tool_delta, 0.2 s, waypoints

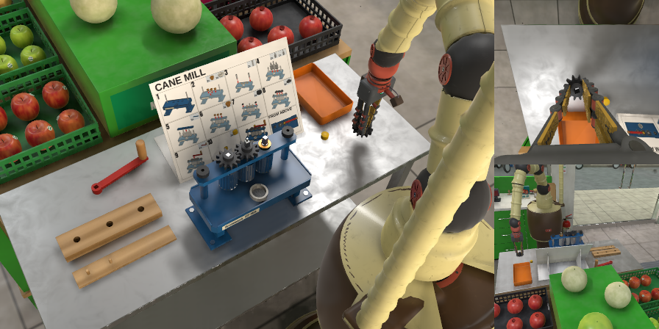R 386 1156 1030, 0 100 0, -83 0 -56, 26. Base. Camera 1233, 3 80 60, 100 -3 0

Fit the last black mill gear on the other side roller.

R497535460500500501475 B500500500
